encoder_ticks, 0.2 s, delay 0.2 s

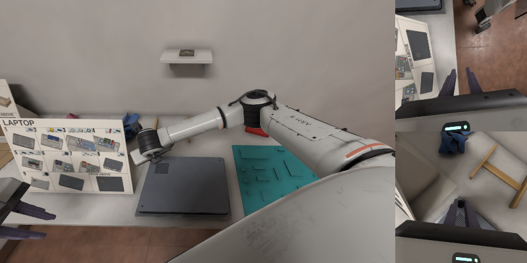R joints 75 14 -99 93 -133 72 80, 523 10 849, 46 7 -89, 16 -99 0, 20. L joints 75 73 -83 120 -97 86 118, 375 327 918, 0 0 -100, -94 33 0, 31. Torso joints 399. Base. Head -24 47. Camera 143 -32 1367, 62 -28 -73, -41 -91 0
2907,2206,920,3109,538,2867,2958,20,2907,2879,1106,3415,943,3032,3387,31,399,0,0,2048,1774,2582

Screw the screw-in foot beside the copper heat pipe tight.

2905,2206,923,3108,542,2867,2956,30,2907,2880,1106,3415,943,3031,3387,32,399,0,0,2048,1775,2582
